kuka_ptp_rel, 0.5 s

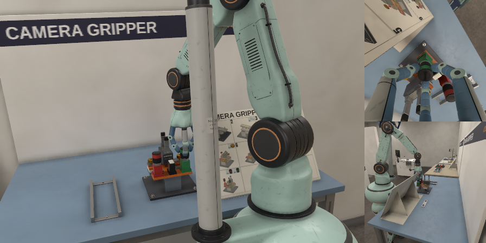R joints -23 9 126 -3 40 -82, 334 143 159, -1 0 -100, -30 95 0, 28, tips 0 -22 147, 20 11 147, -19 11 147. Torso joints 301. Base. Camera -625 420 574, 92 -26 -30, -29 -96 -4

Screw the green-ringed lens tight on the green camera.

PTP_REL {A1 -0.22, A2 -0.07, A3 0.16, A4 -0.53, A5 -0.32, A6 56.27}
GRIP(10.2)
SET_thumb({thumb_x 0.0, thumb_y 13.2, thumb_z -8.0})
SET_index({index_x -18.3, index_y -10.2, index_z -11.9})
SET_middle({middle_x 17.6, middle_y -10.2, middle_z -12.8})
